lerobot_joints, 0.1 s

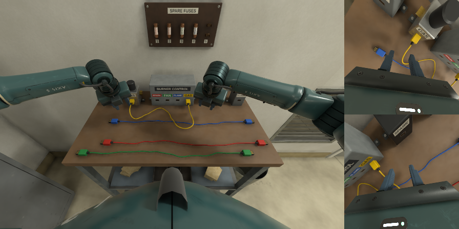R joints 76 34 -80 98 -124 88 -92, 548 -151 82, 38 -10 -92, -42 -90 -8, 40. L joints 88 47 -95 100 -111 73 -98, 548 218 84, 37 2 -93, 39 -91 14, 41. Torso joints 402. Base. Head 0 46. Camera 110 0 472, 70 0 -72, 0 -100 0
{"right_j1.pos": 76.1, "right_j2.pos": 34.1, "right_j3.pos": -79.7, "right_j4.pos": 97.7, "right_j5.pos": -123.7, "right_j6.pos": 88.3, "right_j7.pos": -92.4, "right_grip.pos": 36, "left_j1.pos": 88.0, "left_j2.pos": 46.9, "left_j3.pos": -94.7, "left_j4.pos": 100.1, "left_j5.pos": -111.4, "left_j6.pos": 72.6, "left_j7.pos": -98.3, "left_grip.pos": 37, "t1.pos": 402.4, "forward.pos": 0.0, "left.pos": 0.0, "turn_left.pos": 0.0, "pan.pos": 0.0, "tilt.pos": 45.7}

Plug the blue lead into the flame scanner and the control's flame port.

{"right_j1.pos": 75.1, "right_j2.pos": 37.4, "right_j3.pos": -79.2, "right_j4.pos": 102.3, "right_j5.pos": -124.0, "right_j6.pos": 92.8, "right_j7.pos": -82.8, "right_grip.pos": 36, "left_j1.pos": 88.4, "left_j2.pos": 47.3, "left_j3.pos": -95.4, "left_j4.pos": 104.6, "left_j5.pos": -113.5, "left_j6.pos": 77.6, "left_j7.pos": -85.4, "left_grip.pos": 37, "t1.pos": 405.3, "forward.pos": -0.2, "left.pos": 0.0, "turn_left.pos": 0.0, "pan.pos": -0.1, "tilt.pos": 45.7}
